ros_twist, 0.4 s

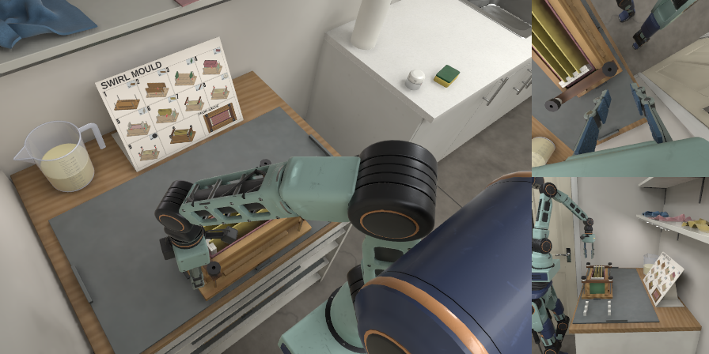R 322 240 205, -1 0 -100, -96 27 1, 46. Base. Camera 0 359 1052, 42 -39 -82, -60 -80 8

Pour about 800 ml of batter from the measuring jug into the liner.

twist: {linear: {x: 0.000, y: 0.000, z: 0.000}, angular: {x: 0.00, y: 0.00, z: 0.00}}
gripper: {position: 0.046}
cmd_vel: {linear: {x: 0.002, y: 0.146}, angular: {z: 0.000}}
